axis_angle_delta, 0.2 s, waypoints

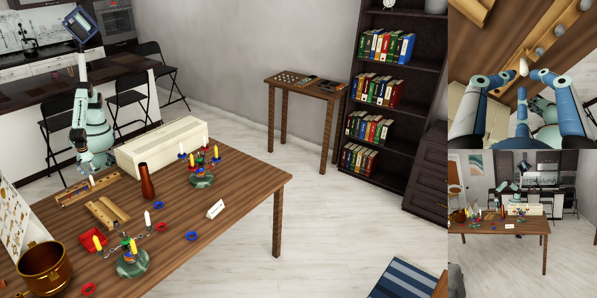R -137 -624 130, -1 -1 -100, -55 83 0, 30, tips 0 -23 147, 20 12 147, -20 11 146. Base. Camera 73 -2456 1230, 29 80 -52, 93 -37 -6

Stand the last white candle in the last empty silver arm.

position: 0.0 0.0 -0.1; gripper: 3.0; thumb: 0.0 0.0 0.0; index: 0.0 0.0 0.0; middle: 0.0 0.0 0.0
